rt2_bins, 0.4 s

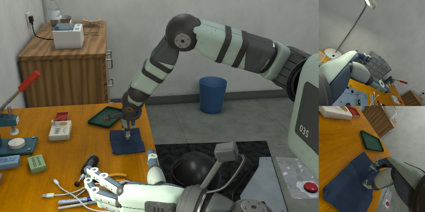R 494 -488 30, 1 -1 -100, 5 -100 1, 27, tips 13 20 104, 20 59 105, 5 59 105, -8 34 55. L 523 110 334, 32 -95 3, -95 -32 4, 81, tips 13 10 103, 18 -89 104, 3 -89 105, -11 -90 102. Camera 527 520 628, -13 -89 -44, -99 14 0

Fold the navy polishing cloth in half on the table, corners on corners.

0 128 127 122 128 128 128 170 128 128 128 128 128 128 128 128 128 128 128 128 128 128 128 128 128 128 0 128 128 128 128 128 128 128 128 128 128 128 128
